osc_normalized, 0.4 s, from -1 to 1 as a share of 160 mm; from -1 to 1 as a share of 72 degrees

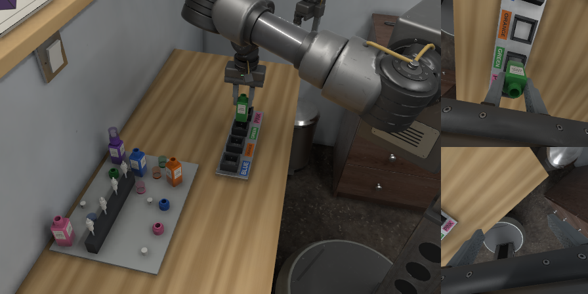R 541 -265 203, 0 0 -100, 0 -100 0, 110. L 505 102 129, 0 0 -100, 86 51 0, 33. Base. Camera -69 847 815, 48 -55 -68, -73 -68 3

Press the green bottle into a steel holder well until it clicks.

[0.000, 0.000, 0.000, 0.000, 0.000, 0.000, -1.00, 0.005, 0.000, -0.043, -0.001, -0.002, -0.005, 0.58, 0.000, 0.000, 0.000]
